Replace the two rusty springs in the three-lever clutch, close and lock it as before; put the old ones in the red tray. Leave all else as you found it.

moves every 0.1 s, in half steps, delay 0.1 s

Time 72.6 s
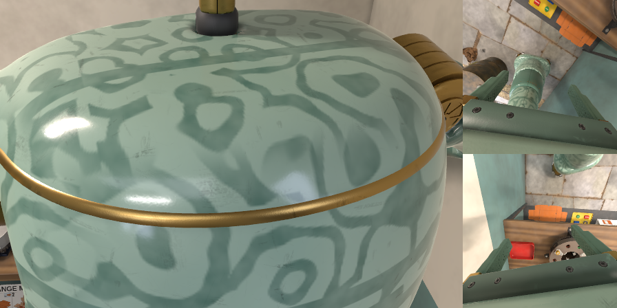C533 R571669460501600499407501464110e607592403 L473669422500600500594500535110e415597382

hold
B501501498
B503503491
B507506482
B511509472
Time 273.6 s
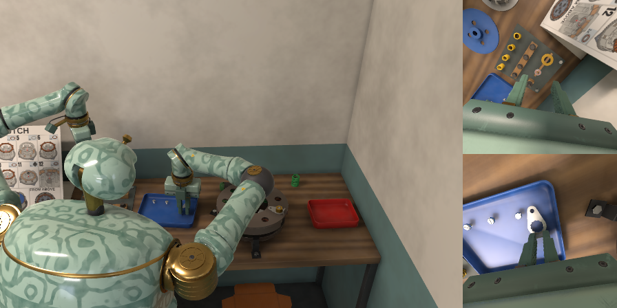C533 R464745531499600497599501489013e520679487 L385700546500600500455500589044e322661512

R499502498
hold
hold
R499502498500500500511
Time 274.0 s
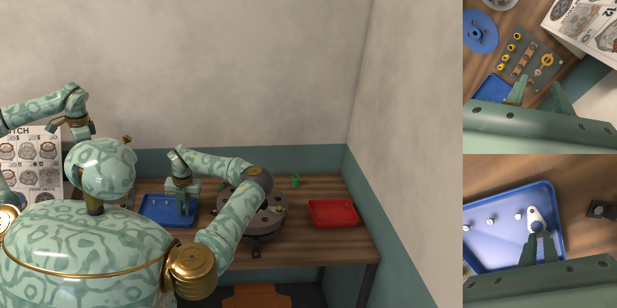C533 R464746531499600497599501489013e520679487 L384700546500600500455500589044e322661512

hold
hold
hold
R502478499
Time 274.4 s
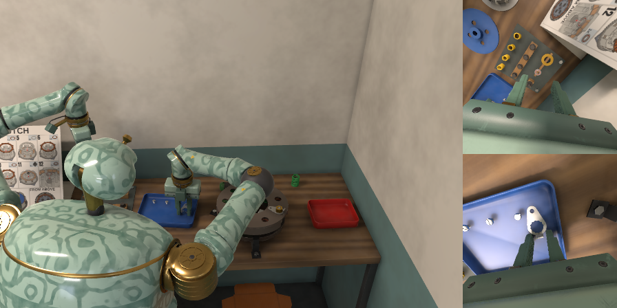C533 R464746531499600497599500489024e520679487 L385700546500600500455500589044e322661512

R502444499
R501408497
R501384497
R515382487499510498500
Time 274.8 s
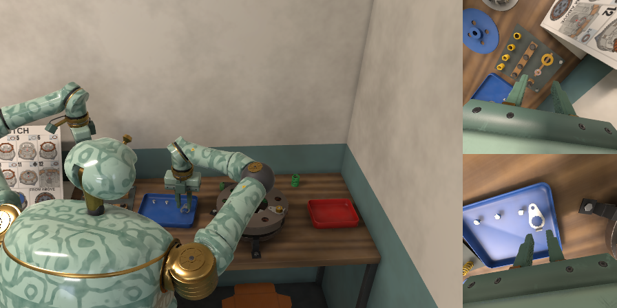C533 R465736531499600498599501489024e520673486 L385700546500600500455500589044e322661512

R536392469499528498500
R565418447500548500500
R588452427500566500500
R599476417500576500500
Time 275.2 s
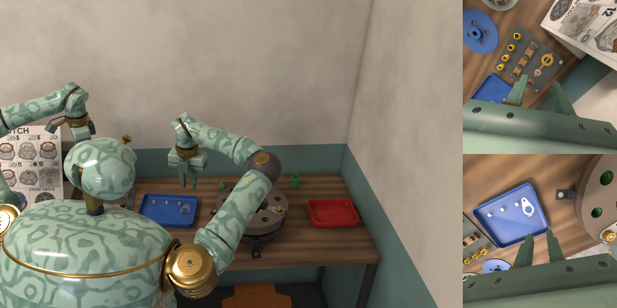C533 R472714525499600498596500471024e525661477 L384700546500600500455500589044e322661512

R602486414499580498500
R590500422497572499500
R569522440497554499500
R543528463497534499500
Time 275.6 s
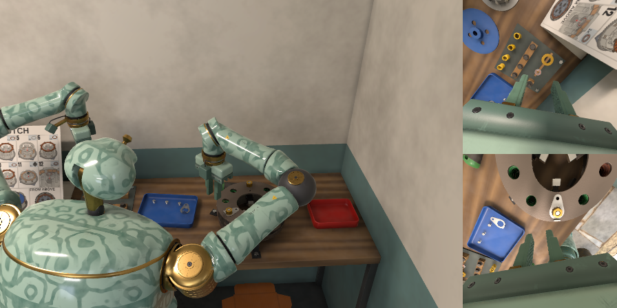C533 R492710509499600499568500426024e543662459 L385700546500600500455500589044e322661512

R520518483
hold
hold
R499500498500500500500
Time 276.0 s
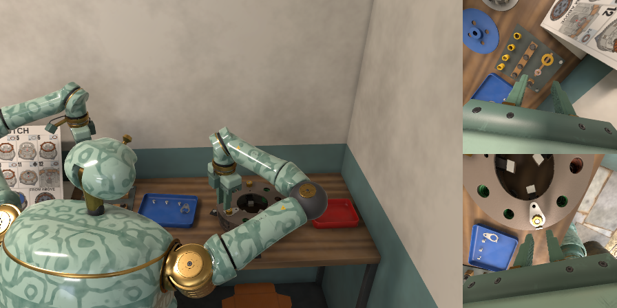C533 R497714504499600498556499417024e547666453 L384700546500600500455500589044e322661512

hold
hold
R500520500501500497500
R503542501
R503544501
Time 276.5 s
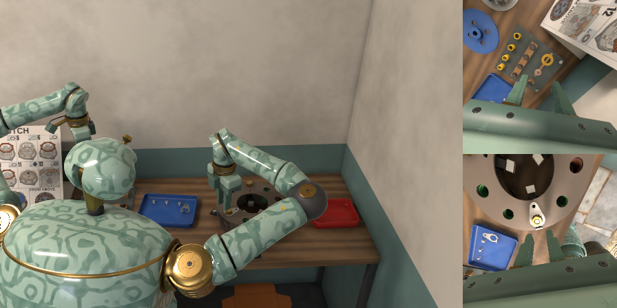C533 R497716504500600499556499417024e548666453 L384700546500600500455500589044e322661512

R500532500502500499500
R499516498
hold
hold
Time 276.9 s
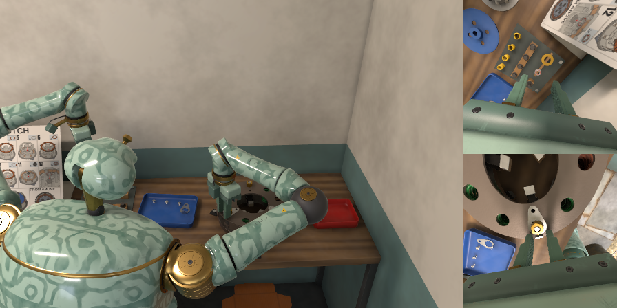C533 R498723504500600499556499417024e549670454 L385700546500600500455500589044e322661512

R499500498500500500476
hold
hold
hold
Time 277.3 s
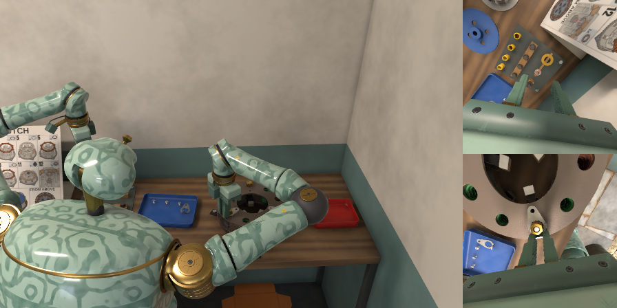C533 R498723504500600500556499417013e549670454 L385700546500600500455500589044e322661512

R500498500
R500492500
R500486500
R499478498
R499474498
R499472498
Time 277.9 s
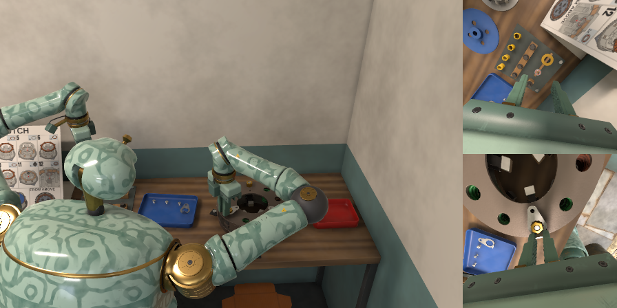C533 R498721504500600499556499417013e548669453 L385700546500600500455500589044e322661512

R499476498
R499484498
hold
hold
